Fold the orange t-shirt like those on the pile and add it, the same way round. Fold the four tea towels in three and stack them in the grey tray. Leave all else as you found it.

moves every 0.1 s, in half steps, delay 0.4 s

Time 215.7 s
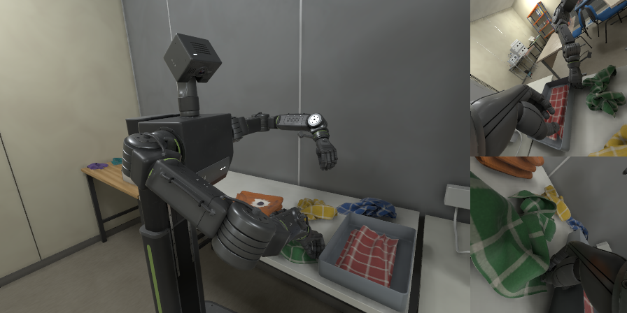C515 R557632415521597487561497579000t512537605i518545606m504536605r489539602l476540592e499560343 L585573470500600491500509600014t512474605i518447605m503447605r490447602l476446592e531532544

R495454502506502504500
R495442502506502504500t503523489i498483493m501496497
R493434503506502504500t502515494i499488495m500498499
R492432501506502504500t502514494e506454484
R494434501506502504500e507452486
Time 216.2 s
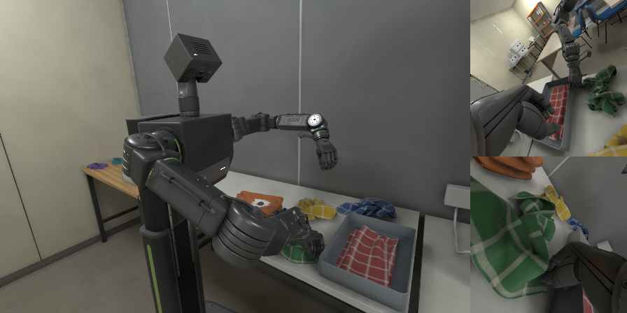C515 R557631415519597489562497578000t512537605i518545606m504536604r489539602l476540592e500558342 L585573470500600491500509600014t512474605i518447605m503447605r490447602l476446592e531532544

R495440502506502504500
R495450502507502506500i497488496
R495462502
hold
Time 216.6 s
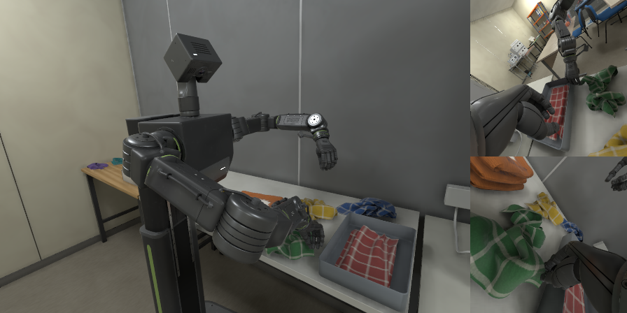C515 R556620416517598492563496577000t513537604i520546606m503537605r489539602l476540592e500551339 L585573470500600491500509600014t512474605i518447605m503447605r490447602l476446592e530532544

hold
R497496499
hold
hold
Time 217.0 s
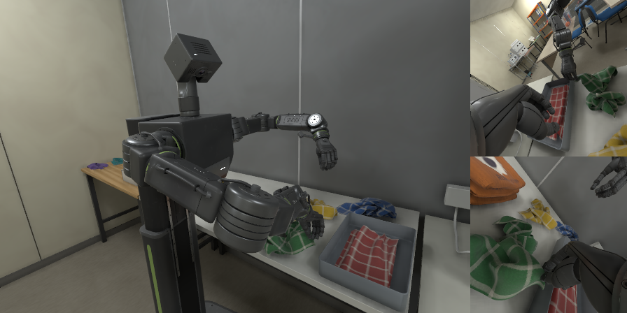C515 R555613416515599495564495577000t512536605i519545606m503536605r489539602l476540592e501547338 L585573470500600491500509600014t512474605i518447605m503447605r490447602l476446592e530532544

hold
R497496499 L497494499
R497484499e501484502 L497482499e502486499
R497466499e501466502 L497464499e502468499
R497446499e500448500 L497446499e502450499
R497434499e502438499 L496434500e502440499
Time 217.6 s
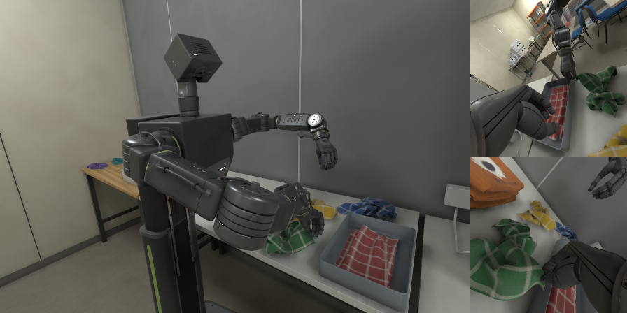C515 R555612416514599495564495577000t512536605i519545606m503536605r489539602l476540592e501546338 L585573470500600491500509600014t512474605i518447605m503447605r490447602l476446592e530532544

R497432499e502436499 L496432500e502442499
R497438499e502440499 L496438500e504446498
R497446499e501446502 L497446499e504450498
R497458499e499454503 L497458499e504448498
